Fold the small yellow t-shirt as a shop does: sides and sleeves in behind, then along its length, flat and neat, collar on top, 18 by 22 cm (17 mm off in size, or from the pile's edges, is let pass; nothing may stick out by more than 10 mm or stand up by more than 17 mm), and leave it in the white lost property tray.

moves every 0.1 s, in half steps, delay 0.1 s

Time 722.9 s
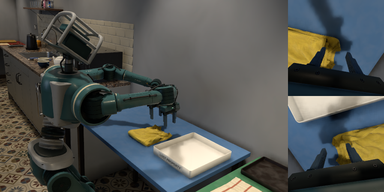C518 R545658594508600505420510441058e526589518 L526657619508599506579490561060e448591627

R499498499500500500503
R500500500
hold
hold
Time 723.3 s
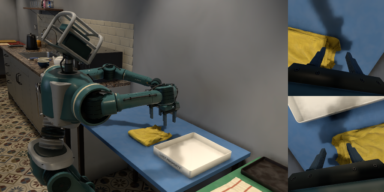C518 R545658593508600505420509441061e526589518 L526656619508600505579491561060e448590627

hold
R500502500 L500502500
R500506500499500501506 L500504500500500503507
R501512501499500504500 L500510500499500504500
R501516501497500506508 L503516500496500504509
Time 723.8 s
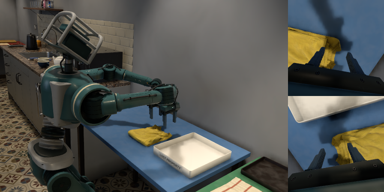C518 R545658594507600505420508440067e526589518 L526657619507600505579492561067e448591627

R503520500496500504500 L503520500496500504500
R501522501496500504508 L501522501497500506508
R501526501496500507500 L501526501496500507500
R501526501496500507505 L501528501496500507505
